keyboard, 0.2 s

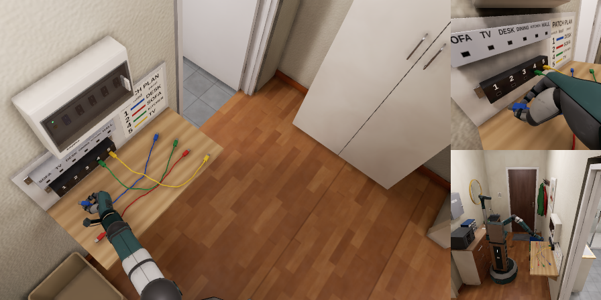R -378 1247 434, -77 63 11, 15 0 99, 4, tips 17 33 124, 16 58 126, 6 45 62. Base. Camera 1373, 9 87 48, 99 -11 0

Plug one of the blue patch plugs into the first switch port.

> x4 B 64 -3 -5.1
